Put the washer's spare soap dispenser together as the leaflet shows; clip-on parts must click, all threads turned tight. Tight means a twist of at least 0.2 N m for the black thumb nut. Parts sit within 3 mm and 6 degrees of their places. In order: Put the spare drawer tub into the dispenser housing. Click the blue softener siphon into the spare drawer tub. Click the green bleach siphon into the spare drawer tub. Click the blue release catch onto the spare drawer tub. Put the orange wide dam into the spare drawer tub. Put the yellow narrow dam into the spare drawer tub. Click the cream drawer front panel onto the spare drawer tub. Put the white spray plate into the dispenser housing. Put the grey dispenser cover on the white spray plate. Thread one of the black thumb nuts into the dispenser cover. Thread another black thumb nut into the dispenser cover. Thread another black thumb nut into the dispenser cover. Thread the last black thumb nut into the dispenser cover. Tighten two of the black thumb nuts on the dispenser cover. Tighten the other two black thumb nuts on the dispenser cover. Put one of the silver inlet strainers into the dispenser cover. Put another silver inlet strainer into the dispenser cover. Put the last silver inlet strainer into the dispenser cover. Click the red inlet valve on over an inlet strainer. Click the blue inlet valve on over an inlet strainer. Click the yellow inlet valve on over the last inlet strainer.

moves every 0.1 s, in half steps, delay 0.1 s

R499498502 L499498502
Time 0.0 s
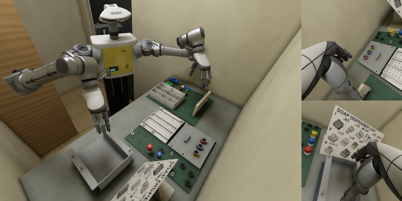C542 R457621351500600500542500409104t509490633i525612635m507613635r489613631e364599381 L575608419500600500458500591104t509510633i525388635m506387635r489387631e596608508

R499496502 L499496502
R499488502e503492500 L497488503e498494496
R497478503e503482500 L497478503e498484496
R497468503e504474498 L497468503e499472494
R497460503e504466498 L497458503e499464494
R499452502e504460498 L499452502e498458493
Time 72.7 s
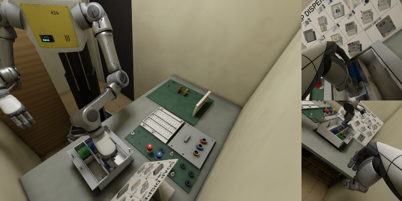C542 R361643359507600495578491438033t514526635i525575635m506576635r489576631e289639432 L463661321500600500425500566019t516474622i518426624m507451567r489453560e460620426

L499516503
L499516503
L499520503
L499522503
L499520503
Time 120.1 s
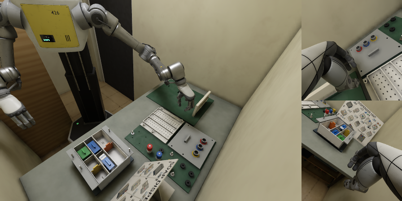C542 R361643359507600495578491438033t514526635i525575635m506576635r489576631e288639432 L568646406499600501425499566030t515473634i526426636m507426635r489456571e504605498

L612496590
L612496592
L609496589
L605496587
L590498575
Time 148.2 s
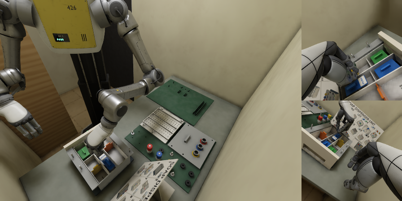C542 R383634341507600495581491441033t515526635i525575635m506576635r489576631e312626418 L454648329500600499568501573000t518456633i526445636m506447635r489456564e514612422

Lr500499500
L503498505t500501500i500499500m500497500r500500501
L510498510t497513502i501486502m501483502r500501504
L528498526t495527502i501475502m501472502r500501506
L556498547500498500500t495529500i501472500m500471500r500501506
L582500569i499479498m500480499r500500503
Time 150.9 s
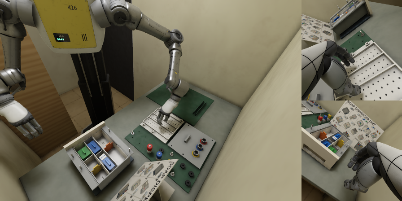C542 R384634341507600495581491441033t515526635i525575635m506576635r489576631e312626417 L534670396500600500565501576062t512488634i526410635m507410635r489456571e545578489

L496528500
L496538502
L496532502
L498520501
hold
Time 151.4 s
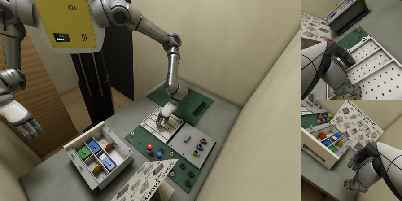C542 R384634341507600495581491441033t515526635i525575635m506576635r489576631e312626417 L533678395499600500565501576062t512488634i526410635m507410635r489456571e543583487

hold
L499500503
Lm499500500
Lt500497500i500502500m499502500
Lt501494500i500505500m500505500
Li500505500
Li500505500m500505500
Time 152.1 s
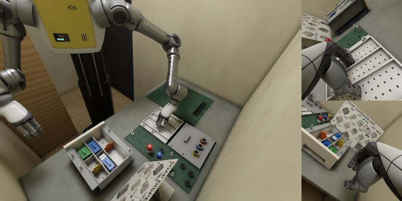C542 R384634341507600495581491441033t515526635i525575635m506576635r489576631e312626417 L533678395500600500565500576057t513486634i526414635m507413635r489456571e543583487

Lt501496500i500505500m500505500
Lt501496500i500505500m500505500
Lt501496500i500505500m500505500
Lt501496500i499500500m500499500
Lt499500500i500501500m500501500
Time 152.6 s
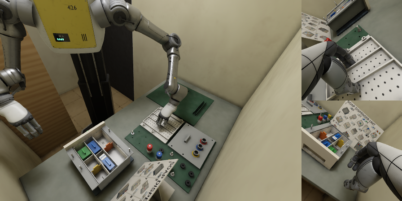C542 R384634341507600495581491441033t515526635i525575635m506576635r489576631e312626417 L533678395500600500565500576048t513482634i526418636m507418635r489456571e543583487

Lt501490499i499505499m500505499r500500499
Lt501481497i499511499m500510498r500500497
Lt502474494i499514497m499513496r500500497
L498498501t502475494r500500497
L499488503t502474494i499515497m499514496r500500497
L496472502t502474494r500500497
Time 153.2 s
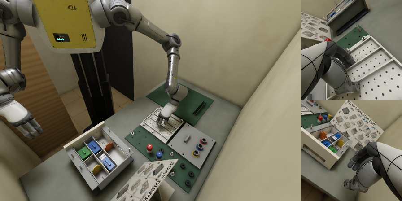C542 R384634341507600495581491441033t515526635i525575635m506576635r489576631e312626417 L533678396500600500565500576044t514480634i526420635m506419635r489456567e543583488

L494438497t502474494r500500497
L483404489t502474494r500499497
L460384469t502474494r500499497
L433384448t502473494r500499497
L408404428t502473494r500499498
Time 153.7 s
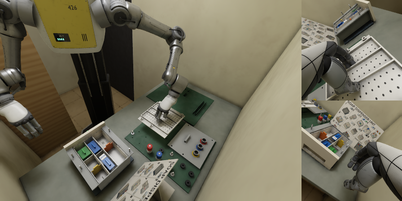C542 R384634341507600495581491441033t515526635i525575635m506576635r489576631e312626417 L526654389500600500565500576044t513481634i526420635m506420635r489455562e548572488

L393428413t502473494r500499499e497552436
L387460407t501473494r500498499e481584417
L385482408498502501500t501473494e469594403
L385494408t501473494e459594392
L384496409498502501500t501473494e449586387
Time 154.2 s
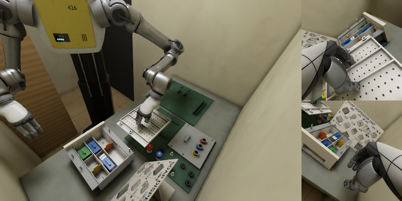C542 R384634341507600495581491441033t515526635i525575635m506576635r489576631e312626417 L497645365500600500565500576044t513481634i526420635m506420635r489453560e543592465

L383496407498502501500t501473494e442576381
L383496407498504501500t501473494m500512497e436564380
L384496409t501473494
L386496410t501473493i498513497
L398498419498502501500t501473493
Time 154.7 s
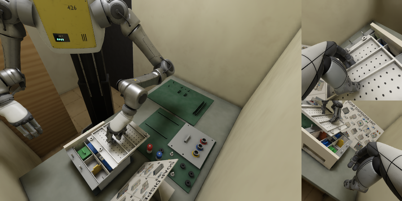C542 R384634341507600495581491441033t515526635i525575635m506576635r489576631e312626417 L467645340500600500567500574044t513481634i526420635m507420635r489453560e525608433

L415500433t501473493
L443508458t501474493
L472516481t501474494m500513496
L492514498t501474494
Lt501474494
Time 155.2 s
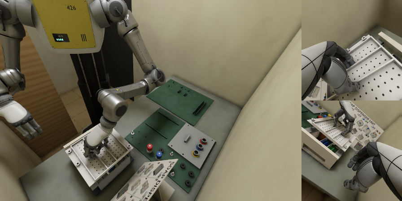C542 R383634341507600495581491441033t515526635i525575635m506576635r489576631e312626418 L453647329500600500568500574044t514480634i526420635m507420635r489453560e515611421

Lt501474494m499513496
Lt501474494
L501498502497500499500t501474494
L501500502t501474494
L499504503t501474494
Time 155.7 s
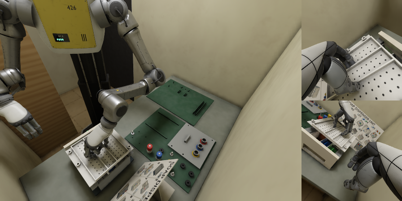C542 R383634341507600495581491441033t515526635i525575635m506576635r489576631e312626418 L453648329500600499567501574044t514480634i526420635m507420635r489453560e515611422

L499506503t501474494
L499508503t500474494
L499510503t500474494
L499510503t500474494
Lt500474494
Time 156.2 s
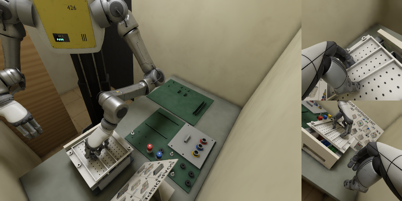C542 R383634341507600495581491441033t515526635i525575635m506576635r489576631e312626418 L453651329500600499568501574044t514480634i526420635m507420635r489453560e514612422

Lt500474494
Lt500474494
Lt500474494
L501498502t500474494
L501506502t500474494
L499512503t500474494
L499518503t500474494
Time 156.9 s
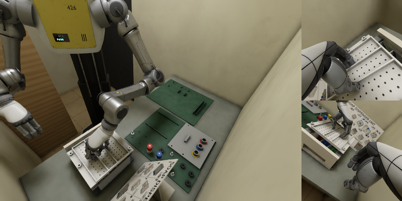C542 R383634341507600495581491441033t515526635i525575635m506576635r489576631e312626418 L453652329500600499568501574044t513480634i526420635m507420635r489453560e514613423

L499520503t500474494
L499516503t500474494
L499512503t500474494
L501508502t500474494
L501504502t500474494i499513498
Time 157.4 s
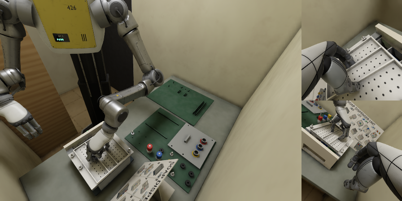C542 R383634341507600495581491441033t515526635i525575635m506576635r489576631e312626418 L453657329500600499568501574044t513480634i526420635m507420635r489453560e513614424

L499500503t500474494
Lt500474494
Lt499474494
Lt499474494
L499500503t499480496i499510498m500510497
Lt500493499i500503499m500503499
Lt500501500i500499500m500499500
hold
L501498502500500500500t500501500i500499500
L501486502m500499500
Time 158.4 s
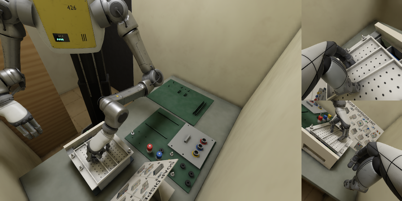C542 R383634341507600495581491441033t515526635i525575635m506576635r489576631e312626418 L453658329500600499567501574048t513483634i526418636m507418635r489453560e513614424

L504470503500498500500t500502500i500497500m500497500
L517452506500490500500t499506500i500494500m500494500r500502503
L538446511500480500500t499508500i500491500m500491500r500503507
L576462522500464500500t499509500i500490500m500490500r500503507
L609484529500446500500t499509500i499490500m500490500r500501506e514516575
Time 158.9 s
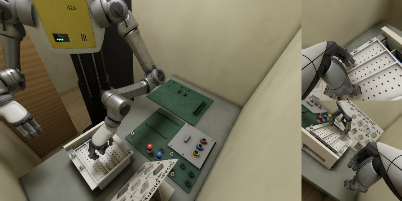C542 R383634341507600495581491442033t515526635i525575635m506576635r489576631e312626418 L462648331500600499555501583066t512491634i526408636m507408636r489456566e517613428

L631496535498434501500t498509500i499490500m500490500r500500504
L642500538498430501500t498510500i500490500m500490500r500500503
L645500539499428498500t498510500i500490500m500490500
L647500538499426498500t498510499m500489500
L646500536499428498500i500494499
